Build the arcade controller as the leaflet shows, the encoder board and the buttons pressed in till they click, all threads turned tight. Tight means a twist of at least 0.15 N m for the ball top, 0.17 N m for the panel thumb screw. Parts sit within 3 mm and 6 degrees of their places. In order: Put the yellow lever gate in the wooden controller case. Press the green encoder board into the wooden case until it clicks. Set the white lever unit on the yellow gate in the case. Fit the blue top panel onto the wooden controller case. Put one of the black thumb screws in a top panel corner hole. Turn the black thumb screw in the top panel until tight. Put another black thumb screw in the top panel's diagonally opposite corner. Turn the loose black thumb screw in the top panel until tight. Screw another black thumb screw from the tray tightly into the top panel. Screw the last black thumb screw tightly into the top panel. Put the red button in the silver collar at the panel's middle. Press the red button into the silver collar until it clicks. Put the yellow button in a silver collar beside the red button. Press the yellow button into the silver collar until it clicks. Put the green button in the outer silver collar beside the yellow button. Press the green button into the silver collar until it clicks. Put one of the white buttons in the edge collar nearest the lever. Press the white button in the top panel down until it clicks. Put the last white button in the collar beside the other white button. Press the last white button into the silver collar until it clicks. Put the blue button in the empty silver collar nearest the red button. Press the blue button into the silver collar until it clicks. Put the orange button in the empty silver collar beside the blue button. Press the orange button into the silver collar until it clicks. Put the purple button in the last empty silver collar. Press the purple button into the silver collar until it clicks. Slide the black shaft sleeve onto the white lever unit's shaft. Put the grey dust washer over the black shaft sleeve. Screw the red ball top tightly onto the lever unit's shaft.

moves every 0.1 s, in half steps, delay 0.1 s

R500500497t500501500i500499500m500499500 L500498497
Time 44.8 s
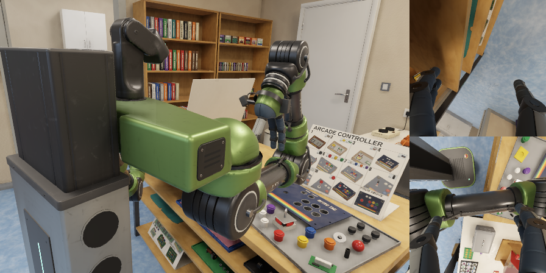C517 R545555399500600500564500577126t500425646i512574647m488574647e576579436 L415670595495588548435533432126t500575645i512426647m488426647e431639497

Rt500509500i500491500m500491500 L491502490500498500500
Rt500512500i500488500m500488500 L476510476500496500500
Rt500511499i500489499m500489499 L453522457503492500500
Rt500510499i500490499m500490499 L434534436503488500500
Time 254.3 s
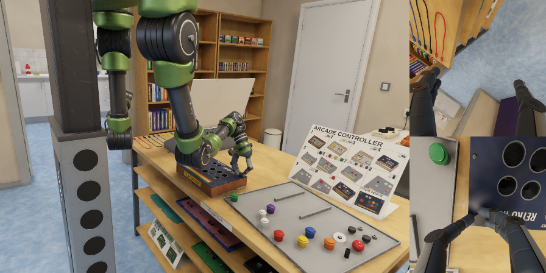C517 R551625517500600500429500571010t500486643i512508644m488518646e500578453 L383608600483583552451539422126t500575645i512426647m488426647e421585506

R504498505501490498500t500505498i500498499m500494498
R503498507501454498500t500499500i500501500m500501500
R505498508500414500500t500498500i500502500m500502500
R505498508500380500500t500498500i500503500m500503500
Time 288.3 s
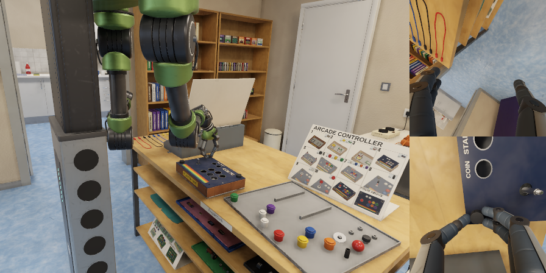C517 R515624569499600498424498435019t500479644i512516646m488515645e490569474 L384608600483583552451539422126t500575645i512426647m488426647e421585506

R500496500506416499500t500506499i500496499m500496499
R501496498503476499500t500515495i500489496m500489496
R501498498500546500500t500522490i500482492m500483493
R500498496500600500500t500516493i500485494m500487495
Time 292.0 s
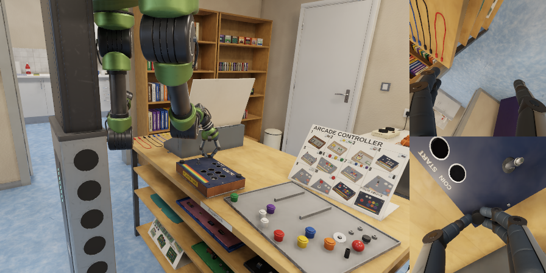C517 R515625569498600501400498506013t500483643i512512645m488513645e490563482 L384608600483583552451539422126t500575645i512426647m488426647e421585506

Rt500499500i500500501m500500501
R502496497498510499500t500498500i500501500m500501500
R502498497500440500500t500498500i500502500m500502500
R502498497500388500500
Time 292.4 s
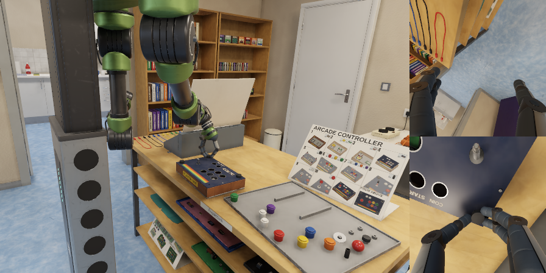C517 R515624569500600500410500543017t500480644i512514646m488515646e491552492 L384608600483583552451539422126t500575645i512426647m488426647e421585506

R499498497500360500500
R499498497501350498500
R499498497501348498500
R501498498501348498500
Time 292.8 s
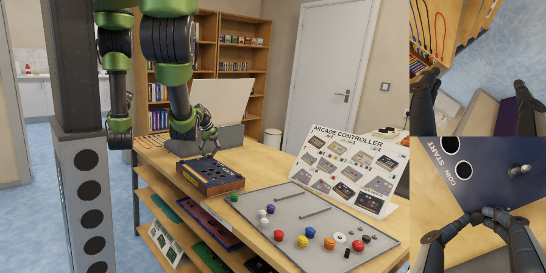C517 R515624569499600499402498481019t500480644i512516646m488516646e490564480 L384608600483583552451539422126t500575645i512426647m488426647e421585506

R501498498503350499500
R500496500504374498500t500499501m500499500
R500496500506420499500t500509498i500492498m500491497
R501498498503484499500t500518493i500485494m500485494
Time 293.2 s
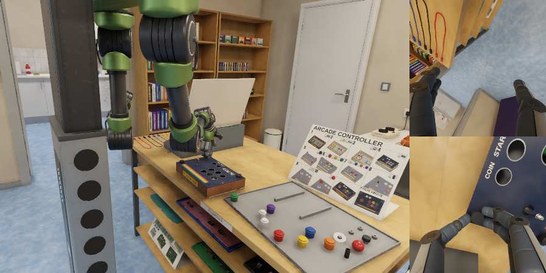C517 R515624569500600499453499412019t500479644i512515646m488515646e492571470 L384608600483583552451539422126t500575645i512426647m488426647e421585506

R502500497502552501500t500520491i500483493m500483493
R500498496500604500500t500519491i500482493m500483493
R500498496500636500500t500519492
R500498496501648498500
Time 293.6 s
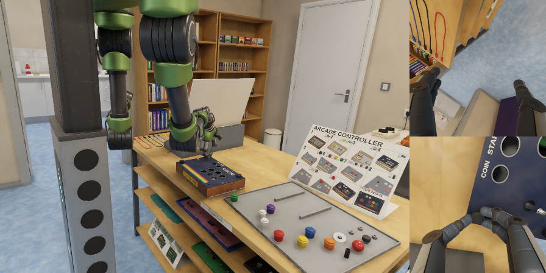C517 R515624569499600499432499427013t500483643i512513645m488512645e491571470 L384608600483583552451539422126t500575645i512426647m488426647e421585506

R500498496501654498500i500484493
R500498496499654497500t500518493i500485494m500485494
R500498496499654497500
R500496496498636496500t500511496i500491497m500491497
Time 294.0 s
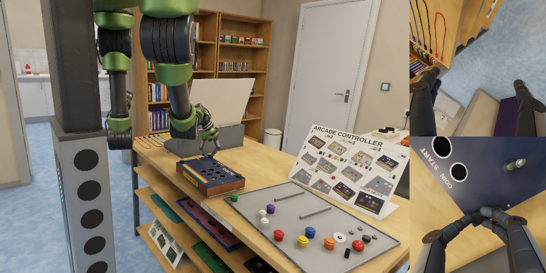C517 R515625569498600500400498491013t500483643i512513645m488512645e490563481 L384608600483583552451539422126t500575645i512426647m488426647e421585506

R502496494498590496500t500502499i500498499m500498499
R500498496498526499500t500499500i500501500m500501500
R500498496500452500500t500498500i500502500m500502500
R499498497500396500500
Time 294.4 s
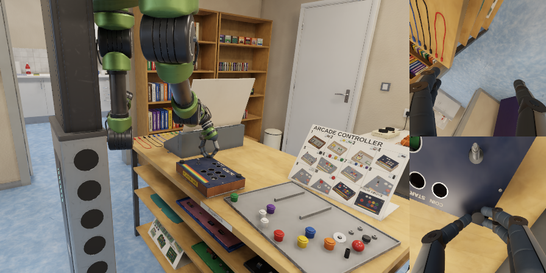C517 R515624569500600500411500545016t500481644i512515646m488514646e491552493 L384608600483583552451539422126t500575645i512426647m488426647e421585506

R499498497500362500500
R501498498501350498500
R501498498501346498500
R501498498503348499500
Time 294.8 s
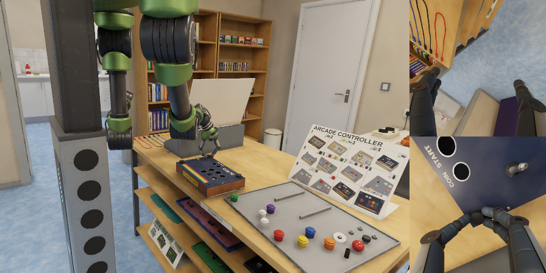C517 R515625569499600499403499475019t500479644i512515646m488515646e489563481 L384608600483583552451539422126t500575645i512426647m488426647e421585506

R500496500503350499500
R500496500504366500500t500498501
R500496500506410499500t500508498i500493498m500493498
R501496498506468499500t500517494i500486495m500486495
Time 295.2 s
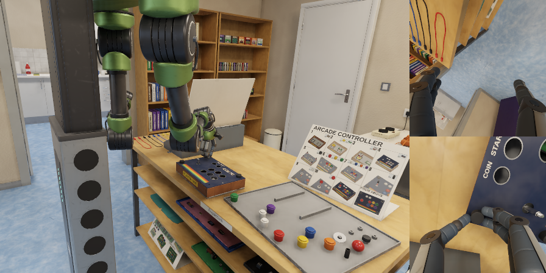C517 R515625569500600498451498413019t500479644i512515646m488515646e491571470 L384608600483583552451539422126t500575645i512426647m488426647e421585506

R501498498503540499500t500521491i500483493m500483493
R499498497500594500500
R499498497500630500500t500520491i500483493m500483493
R499496497500646500500t500519492i500484494m500484494
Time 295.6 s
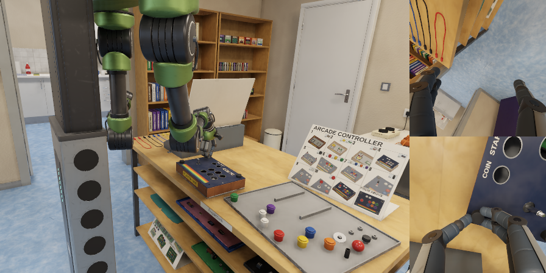C517 R515625569499600499435499424013t500482643i512512645m488512645e491571470 L384608600483583552451539422126t500575645i512426647m488426647e421585506

R500496496501654498500i500485494
R500496496499656497500t500518492m500485494
R500498496499656497500t500517493i500486494m500486494
R500496496498644496500t500512496i500490496m500490496
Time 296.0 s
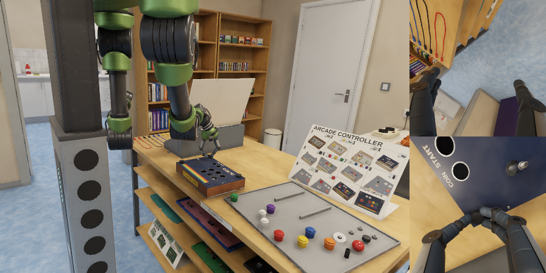C517 R515625569498600500400498498013t500482643i512512645m488512646e490564481 L384608600483583552451539422126t500575645i512426647m488426647e421585506

R502496494498600496500t500504499i500497499m500497499
R502496494498542496500t500499500i500501500m500501500
R500498496498466499500t500498500i500502500m500502500
R500498496500406500500i500502500m500502500
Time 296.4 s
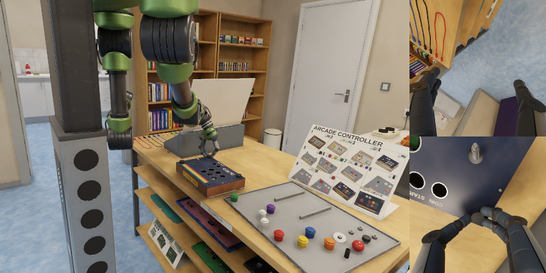C517 R515624569500600500412500547015t500481644i512513646m488513646e491552492 L384608600483583552451539422126t500575645i512426647m488426647e421585506

R500498496500368500500
R500498496500352500500
R499498497501346498500
R500498500501346498500
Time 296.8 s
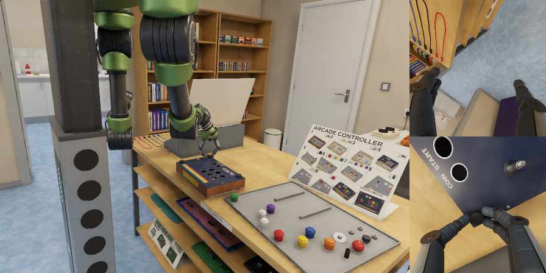C517 R515625569499600499402499479019t500479644i512515646m488515646e489563481 L384608600483583552451539422126t500575645i512426647m488426647e421585506

R500498500503348499500
R500496500503360499500t500497501i500501500m500501500
R501496498506402499500t500503500i500497499m500496499
R501496498506454499500t500512496i500490496m500490496
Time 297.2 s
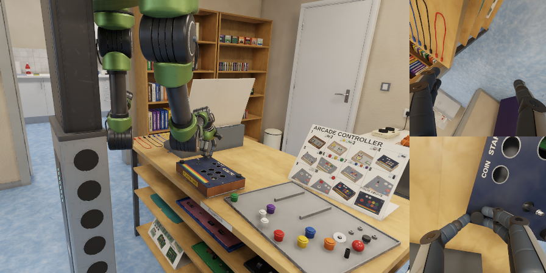C517 R515625569500600498449498414021t500478644i512516646m488516646e491571470 L384608600483583552451539422126t500575645i512426647m488426647e421585506

R501498498503528499500t500521491i500483493m500483493
R499498497500586500500t500520491i500483493m500484493
R499498497500626500500m500484493
R500498496500644500500i500484494
